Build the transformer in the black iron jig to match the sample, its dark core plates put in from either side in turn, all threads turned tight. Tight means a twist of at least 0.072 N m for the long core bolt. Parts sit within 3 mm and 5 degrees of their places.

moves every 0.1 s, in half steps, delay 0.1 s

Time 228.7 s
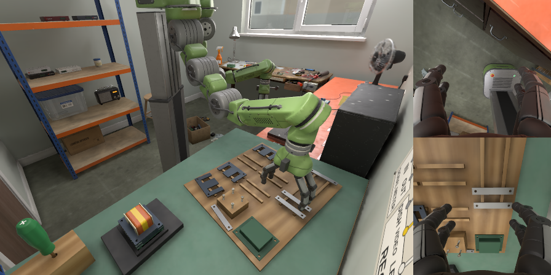C533 R560616351499600500560501420110t518437647i518562647m482563647r482437647e517567412 L590636558500600500479500402126t518574647i518426647m482426647r482574647e513586564

R543524512498502498500
R516516505
R502504502
hold
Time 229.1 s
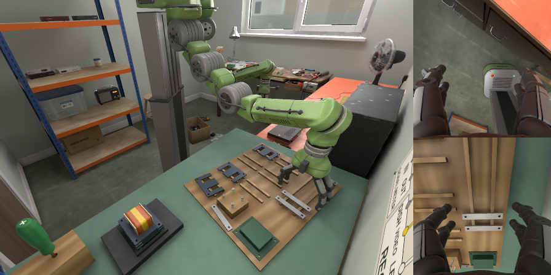C533 R569620353499600500559501419110t518437647i518562647m482563647r482437647e521565413 L590636558500600500479500402126t518574647i518426647m482426647r482574647e513586564

R498496502500500498500
hold
Rt500503500i500498500m500498500r500503500
Ri500496501m500497501r500504501
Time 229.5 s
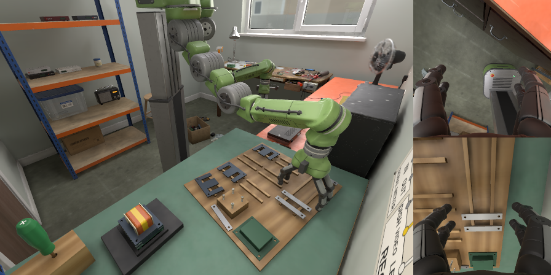C533 R569620353500600500559500419109t518437647i518562647m482563647r482437647e520565413 L590636558500600500479500402126t518574647i518426647m482426647r482574647e513586564

Rt500507500i500491501m500491501r500510501
Rt500499500i500500499m500501500r500501500
Rt500502500i500496500m500496500r500505500
Rt500498499i500504499m500503499r500496499
R498500504
